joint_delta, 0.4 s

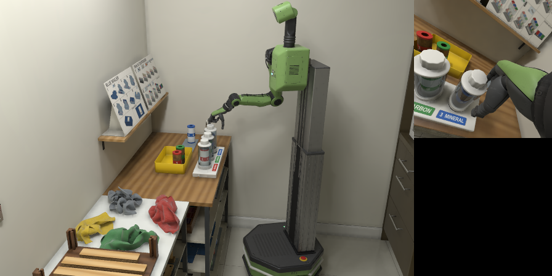R joints -16 24 116 -63 40, 410 -296 204, 10 1 -100, 91 -42 8, 51, tips 15 0 124, 12 88 126, 6 43 74, -10 40 66. Torso joints 939. Base. Camera 842 2258 1141, -13 -92 -37, -99 15 -1

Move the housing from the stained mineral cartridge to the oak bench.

R613461501337446503t500500500i503506500m500500500r500500499 B500500501
